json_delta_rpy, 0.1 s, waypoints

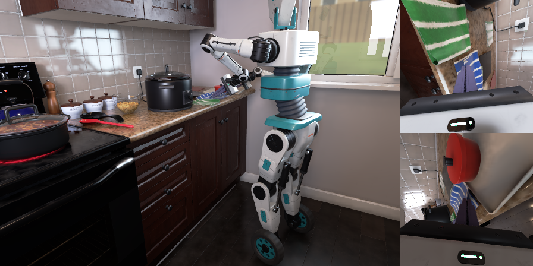R 573 -130 945, 50 71 -50, -42 -30 -85, 2. L 516 76 945, 82 15 -55, 54 10 84, 2. Base. Camera -672 1284 1226, 71 -64 -31, -67 -74 -3

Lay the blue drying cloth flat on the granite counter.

{"right": {"position": {"x": 1.1, "y": -2.0, "z": -0.7}, "rotation": {"roll": -0.7, "pitch": 0.7, "yaw": -0.2}, "grip": 0.00}, "left": {"position": {"x": -0.2, "y": 1.4, "z": -1.1}, "rotation": {"roll": 0.2, "pitch": 0.1, "yaw": 0.3}, "grip": 0.00}, "base": {"forward": 0.4, "left": -0.2, "turn_left": 0.0}}
